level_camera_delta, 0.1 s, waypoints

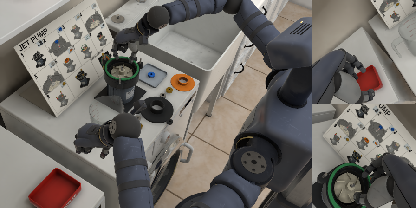R -26 855 962, 1 100 -1, -97 1 25, 22, tips 15 21 125, 15 73 126, 6 43 74, -10 40 66, -21 39 59. L -86 844 553, 0 100 0, 87 0 -49, 25, tips 15 -19 125, 15 -75 125, 6 -43 74, -10 -40 66, -22 -39 59. Base. Camera 1059, 8 75 66, 99 -11 0

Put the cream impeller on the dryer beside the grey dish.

R495501501500501500501t500500500i500500500m500500499r500500500l501500499 L500500500500500500499t500500500i501500500m500500501r500500500l500500501 B500500500
